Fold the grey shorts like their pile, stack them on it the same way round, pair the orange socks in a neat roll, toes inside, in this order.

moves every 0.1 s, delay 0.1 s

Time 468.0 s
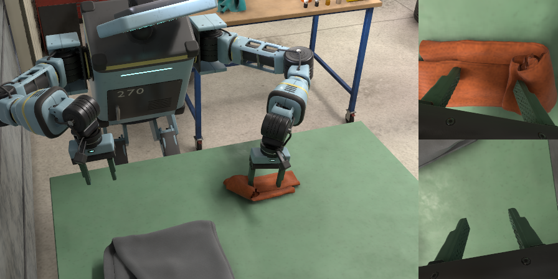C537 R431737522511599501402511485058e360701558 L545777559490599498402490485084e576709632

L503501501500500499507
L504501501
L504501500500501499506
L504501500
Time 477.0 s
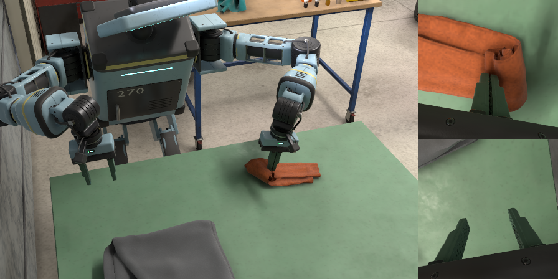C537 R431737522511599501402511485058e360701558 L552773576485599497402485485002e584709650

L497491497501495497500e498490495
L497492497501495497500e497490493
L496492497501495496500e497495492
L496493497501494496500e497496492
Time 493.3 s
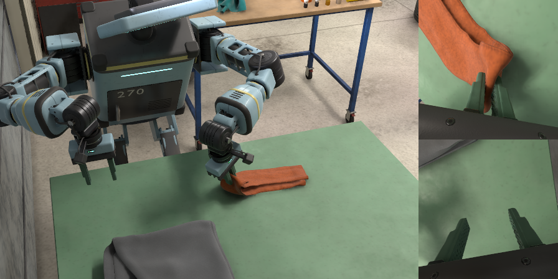C537 R431737522511599501402511485058e360701558 L519767554522594526439534428011e547699604

L493505501
L494505501
L494506501499501500500
L494506501
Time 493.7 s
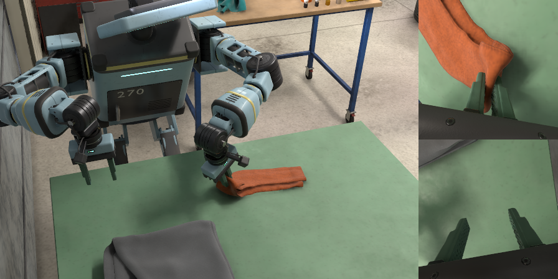C537 R431737522511599501402511485058e360701558 L516769554522594526438534429011e545700603

L495505501
L495505501500500501500
L495506501
L495507500499501501500
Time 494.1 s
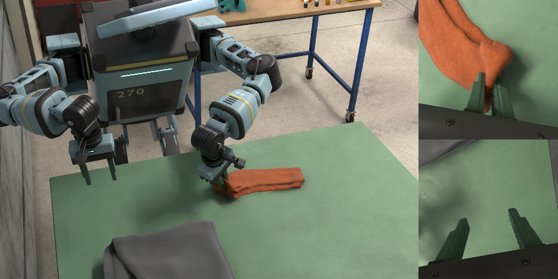C537 R431737522511599501402511485058e360701558 L514772555522594525438533429011e545701603

L495507500
L495506501499501501500
L495506501
L497504501
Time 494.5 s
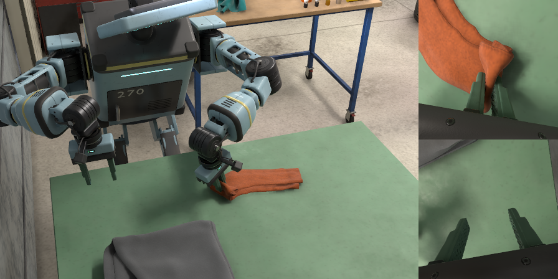C537 R431737522511599501402511485058e360701558 L512775555521595523436531430011e544703602

hold
hold
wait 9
L501500500499500500507
L501500501499500501510
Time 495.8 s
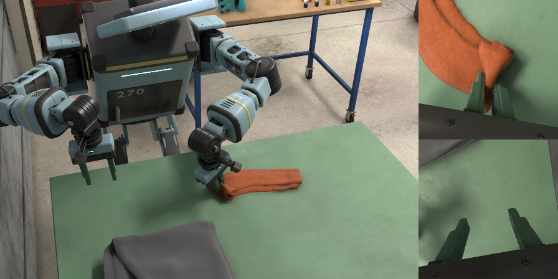C537 R431737522511599501402511485058e360701558 L511775555521595523436531430011e544703602

L501500501499500501505
L501500501499500501503
L501500501499500501500
L501500501499500501506
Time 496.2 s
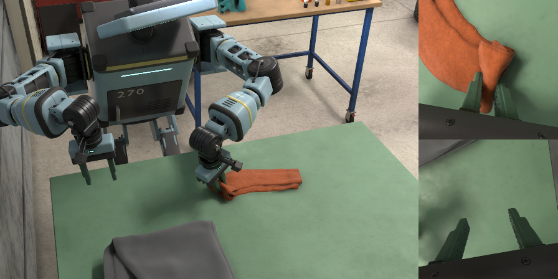C537 R431737522511599501402511485058e360701558 L512775555520596522436529429023e546703603

L501499501498500501500
L501497501498500502506
L501495501
L501494501499500501505e504493504
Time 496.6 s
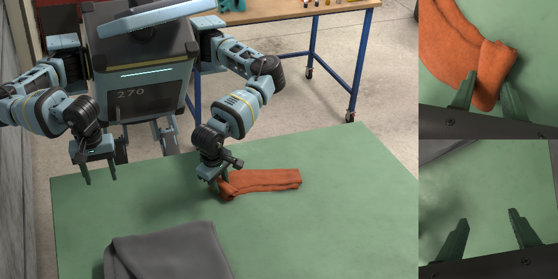C537 R431737522511599501402511485058e360701558 L512775556518597519435526428035e548703605

L501493501498500502500
L501492501498500502500
L501490502498500502500
L501487502497501502500
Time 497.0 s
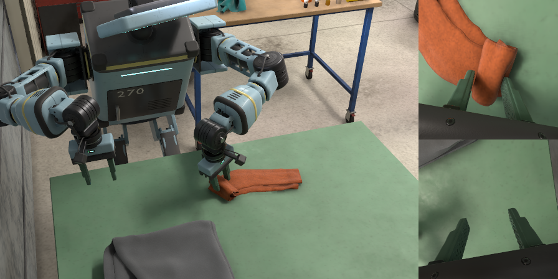C537 R431737522511599501402511485058e360701558 L512772556515597517435523428040e550700606

L501485501497503502500
L502485502497503503500
L503488503498504503500
L504492503498504503500
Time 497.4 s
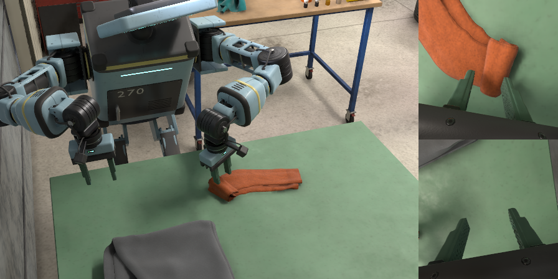C537 R431737522511599501402511485058e360701558 L513765557512599512432517429040e554697610

L505496504498505503500
L508499506499506503496
L512500509499507503500
L515501511499508503500e517500516
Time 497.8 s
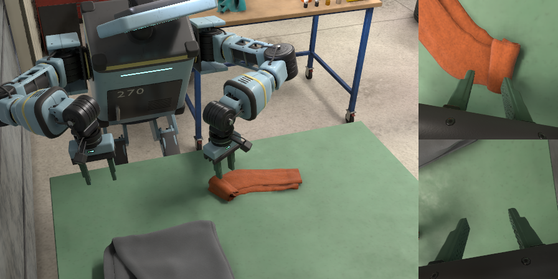C537 R431737522511599501402511485058e360701558 L515763559508599508426512434037e559697614

L517501513499510504500e520499521
L520501514498510504497
L522501515498511503500
L523499516499512503500
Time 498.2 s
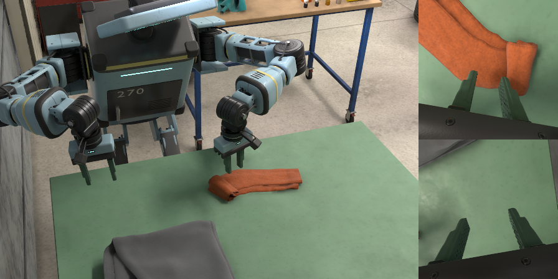C537 R431738522511599501402511485058e360701558 L523764564504600505417506445033e568698623

L523501517499512503500
L523502516499511503496
L523501515499511502500
L522501514498511502500
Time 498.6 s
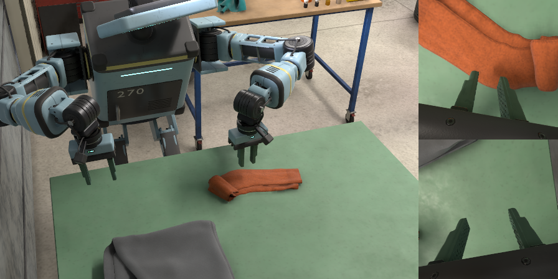C537 R431737522511599501402511485058e360701558 L533764572500600502408500461029e576700634

L520501513499510502500e511501523
L518502511499510502497
L514502509499509501500
L511502507500507500500
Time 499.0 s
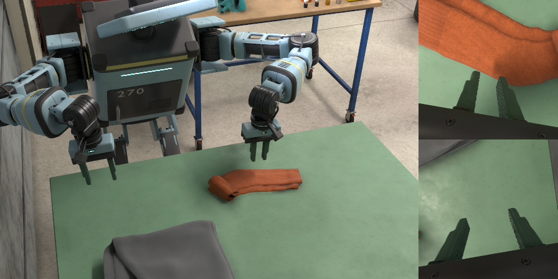C537 R431737522511599501402511485058e360701558 L542764577497600500403497476026e581701645

L509502504500506499500
L508504503500505499500
L506507503500505499500
L505509502500505499500
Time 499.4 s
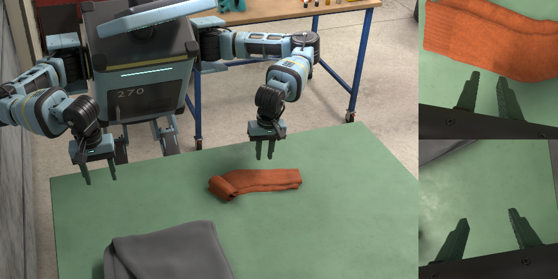C537 R431737522511599501402511485058e360701558 L546765580497600500401497486026e583703648

L504510501500504498500
L503510501500503498500
L502506500500502499500
L501502500
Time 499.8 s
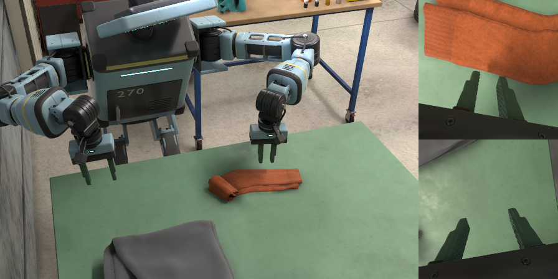C537 R431737522511599501402511485058e360701558 L548769580499600500400499492026e583704649

hold
hold
L500506500
L500512500
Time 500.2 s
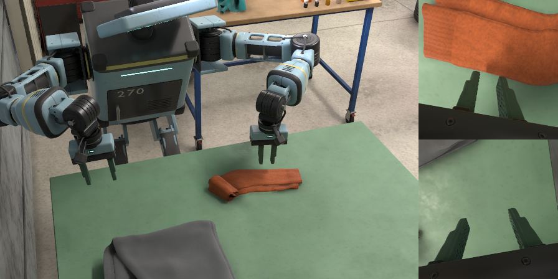C537 R431737522511599501402511485058e360701558 L548770580500600500400500493026e583704649

L500513499
L500510499
L500509499
L500508500
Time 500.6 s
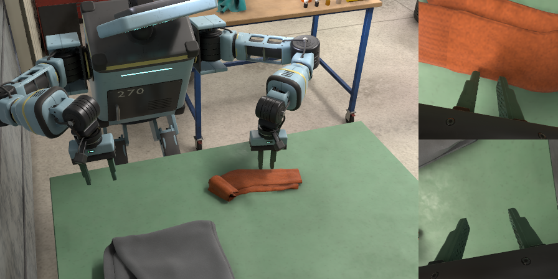C537 R431737522511599501402511485058e360701558 L548775580500600500400500493026e583706648

L500506500
L500504500
L500503500
L500502500
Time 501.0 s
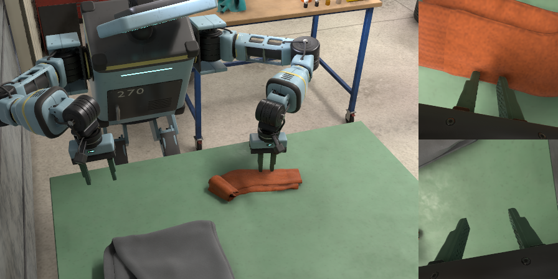C537 R431737522511599501402511485058e360701558 L548778580500600500400500493026e583708648

hold
L500501500501500500495
hold
hold
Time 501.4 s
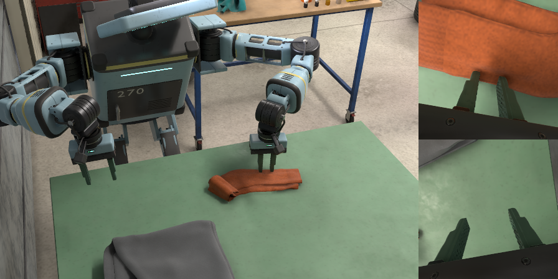C537 R431737522511599501402511485058e360701558 L549778580500600500400500493022e583708648

hold
L500501500500500500495
hold
L500501500500500500496
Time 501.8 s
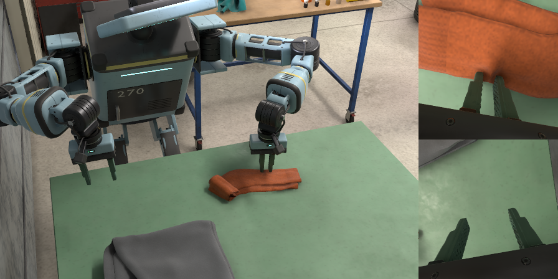C537 R431737522511599501402511485058e360701558 L548778580500600500400500493017e583708647

hold
L500501500500500500496
hold
L500501500500500500497
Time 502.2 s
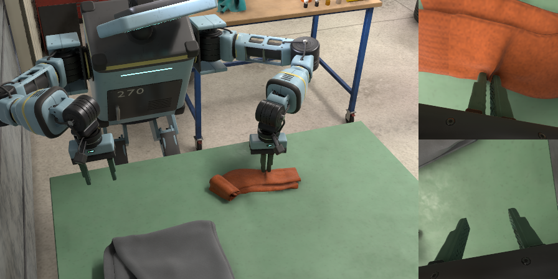C537 R431737522511599501402511485058e360701558 L548778580500600500400500493008e583708647

hold
L500501500500500500497
hold
hold
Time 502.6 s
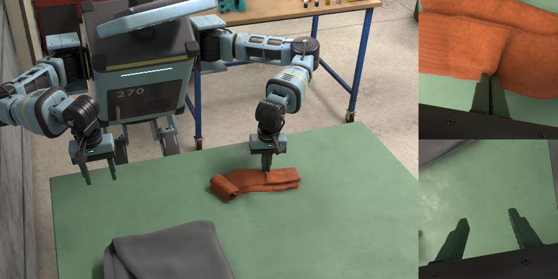C537 R431737522511599501402511485058e360701558 L548778580500600500400500493002e583708647

L501501500500500500504
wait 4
L500497500e499496498
L500493500e500493501
L499492499
